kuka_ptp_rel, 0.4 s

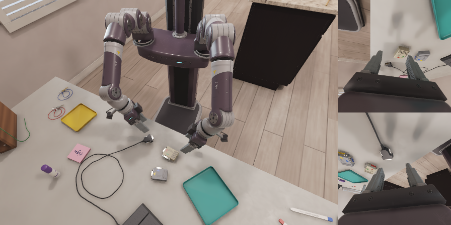R joints -14 60 0 66 -149 -57 48, 556 33 83, -10 42 -90, -80 -58 -18, 59. L joints 18 55 8 66 -147 -58 52, 582 246 80, 10 -46 -88, 99 2 11, 65. Torso joints 666. Camera 924 326 750, -56 -25 -79, -35 94 -5

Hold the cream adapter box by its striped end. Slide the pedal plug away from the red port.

R: PTP_REL {A1 -2.15, A2 9.43, A3 -5.06, A4 -14.46, A5 -6.74, A6 -9.63, A7 2.53}
L: PTP_REL {A1 -3.90, A2 12.08, A3 -7.28, A4 -16.35, A5 -8.58, A6 -11.48, A7 2.68}
